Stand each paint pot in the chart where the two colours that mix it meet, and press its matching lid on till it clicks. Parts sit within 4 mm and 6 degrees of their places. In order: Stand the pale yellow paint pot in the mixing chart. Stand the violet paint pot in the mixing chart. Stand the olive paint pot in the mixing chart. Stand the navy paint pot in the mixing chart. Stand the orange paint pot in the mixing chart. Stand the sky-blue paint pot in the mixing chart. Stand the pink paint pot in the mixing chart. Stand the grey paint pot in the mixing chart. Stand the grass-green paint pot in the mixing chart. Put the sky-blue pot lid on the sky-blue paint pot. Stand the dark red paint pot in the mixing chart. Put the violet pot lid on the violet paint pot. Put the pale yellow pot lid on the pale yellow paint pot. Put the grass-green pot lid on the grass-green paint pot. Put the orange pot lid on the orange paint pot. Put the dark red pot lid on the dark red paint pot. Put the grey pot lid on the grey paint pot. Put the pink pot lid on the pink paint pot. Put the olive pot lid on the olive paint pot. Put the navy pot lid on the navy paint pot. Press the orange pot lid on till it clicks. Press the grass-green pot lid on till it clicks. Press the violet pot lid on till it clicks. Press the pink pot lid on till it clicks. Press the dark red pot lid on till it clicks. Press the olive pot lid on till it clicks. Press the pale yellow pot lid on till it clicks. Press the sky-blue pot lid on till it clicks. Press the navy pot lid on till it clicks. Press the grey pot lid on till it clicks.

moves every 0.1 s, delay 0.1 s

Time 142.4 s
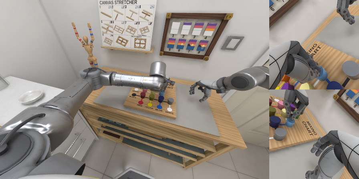C543 R596609350499600502471498596050t513518634i526584635m507584635r489543571e648555251 L549614370501600502438502421000t518454634i525445636m507448634r489453560e443575351

L489501470t501491497
L493505481t501491497
L496508491t501491497
L498509496t501491497
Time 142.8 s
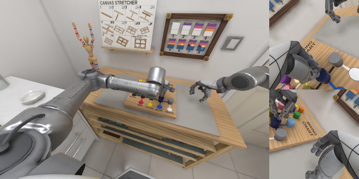C542 R597608350499600502471498596050t513518634i526584635m507584635r489543571e649555251 L546615360502600502438503421000t518454634i525445636m507448634r489453560e441577351

L498510499t500498499i500502498m500499500
L499510499t500497499i500503499r500501502
L499513499t500493498i499505498m499502499r500501503
L499513500t501491497i498506498m499504499r500500501
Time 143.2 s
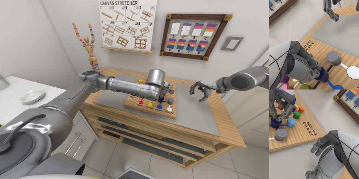C542 R597608351499600502471497596050t513518634i526584635m507584635r489543571e649555252 L546617360502600503438503421000t518454633i526445636m507447634r489454561e441579351

Lt501491497
Lt501491497r500499499
Lt501491497m500503498r500500499
hold
L498502499
L500492499
